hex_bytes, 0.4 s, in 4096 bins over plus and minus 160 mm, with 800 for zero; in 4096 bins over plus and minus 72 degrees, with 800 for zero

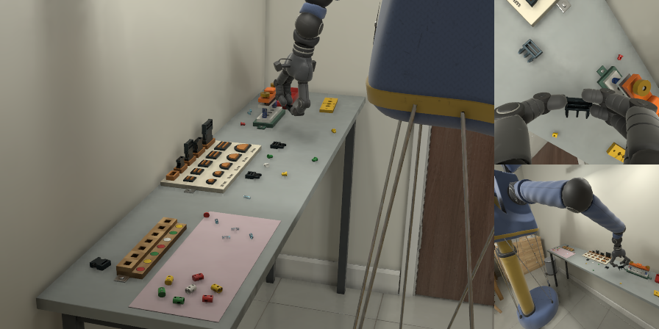R 131 642 2193, -17 97 17, -41 -23 88, 30, tips 0 -27 159, 15 17 156, -15 33 162. Base. Camera 722, 0 35 94, 100 -1 0

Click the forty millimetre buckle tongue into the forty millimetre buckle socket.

CCE6437136AFA0097FE8280081E7EE8007EF7F78007E27E8800800800
